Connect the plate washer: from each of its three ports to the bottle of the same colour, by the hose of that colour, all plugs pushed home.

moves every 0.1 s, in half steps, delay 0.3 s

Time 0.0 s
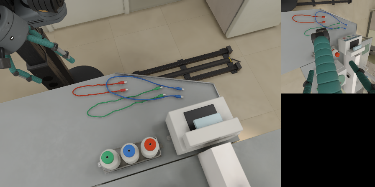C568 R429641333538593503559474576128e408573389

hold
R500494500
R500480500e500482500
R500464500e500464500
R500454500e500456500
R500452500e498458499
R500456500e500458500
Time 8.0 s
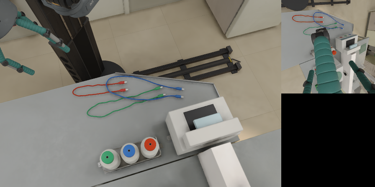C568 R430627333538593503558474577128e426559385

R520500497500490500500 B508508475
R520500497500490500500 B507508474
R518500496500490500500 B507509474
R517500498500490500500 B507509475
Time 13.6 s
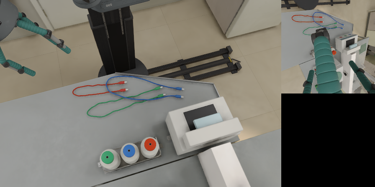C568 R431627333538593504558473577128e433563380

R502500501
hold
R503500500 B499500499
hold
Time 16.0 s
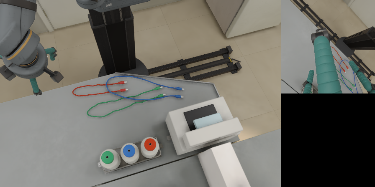C568 R405660334462589524471463588128e443568367

R551580433512406497500
R561590456508420486500
R573596483509430474500
R585594507509442464500
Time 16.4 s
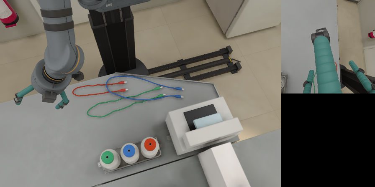C568 R408673316443582496423448536128e451571361

R595584524508458456500e478512486
R599566532506476449500e477510487
R600546531506492446500
R593526530505504444500
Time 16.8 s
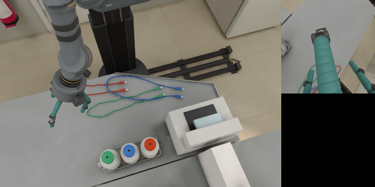C568 R424694311464590476409461486128e450575357

R584510529508512443500
R579498532511514446500
R576488538513514450500
R568480539514512453500
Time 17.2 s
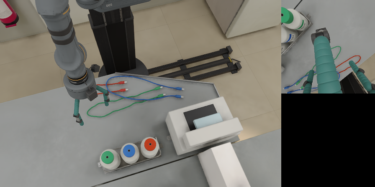C568 R445704318502598478403497476128e445577355

R561474539516510457500
R551470539518510461500
R545470537517510465500
R537470534516508469500
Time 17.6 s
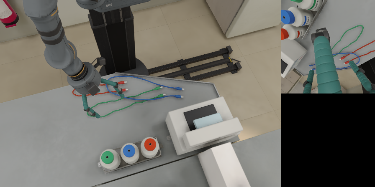C568 R462702326536592485407534486128e439578355

R529472527514504475500
R520476523512502481500
R517482518509502484500
R512488511506502489500
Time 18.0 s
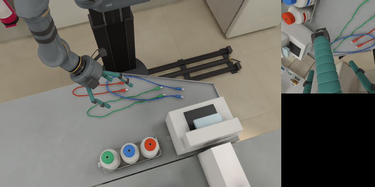C568 R472696334558581493418557497128e435579355

R505494506504502495500
R500498503501500498500
R500500500
hold
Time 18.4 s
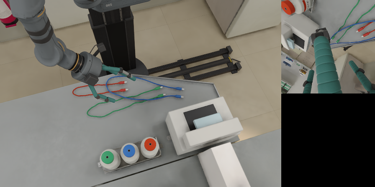C568 R476692338566575497425566502128e432580355

hold
R509506502500500500460
R520516507500502500460
R535530514500502500460
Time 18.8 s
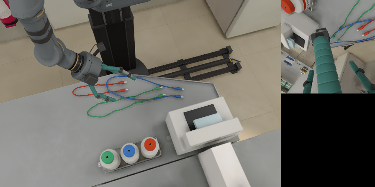C568 R476691338567574498426567502128e432580355

R548544519500504500460
R562556525500504500460
R570562531500504500460
R573566533500506500460
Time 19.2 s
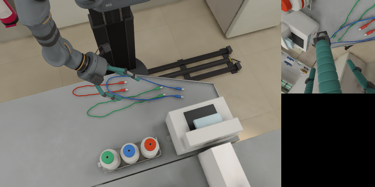C568 R482696340567574497426567503112e434582352

R576566533499506502460
R574566531499504502460
R573568530502504501460
R573568530500506500462
